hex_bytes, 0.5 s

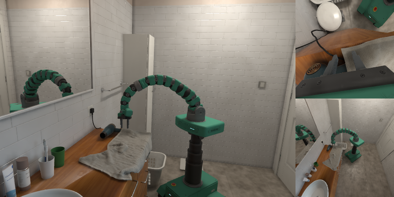R -182 577 1577, 2 100 -9, 98 -4 -19, 44. Camera 799, 1 20 98, 100 -3 0

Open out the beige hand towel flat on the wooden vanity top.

8187F58957F47BD80099D
